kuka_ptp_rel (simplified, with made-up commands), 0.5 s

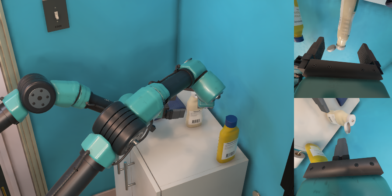R joints 3 44 59 9 45 43, 838 -333 235, 55 36 -76, 63 42 66, 0. L joints -27 70 68 -17 -27 -4, 858 -212 126, 76 -63 -16, 64 77 -1, 94. Camera -256 -881 1261, 62 45 -65, 58 -81 -1

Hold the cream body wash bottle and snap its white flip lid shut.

R: PTP_REL {A1 0.74, A2 3.28, A3 -1.64, A4 0.83, A5 -1.51, A6 -1.40}
L: PTP_REL {A1 -0.25, A2 10.89, A3 -21.11, A4 -7.35, A5 9.48, A6 8.28}
L: GRIP(54.0)
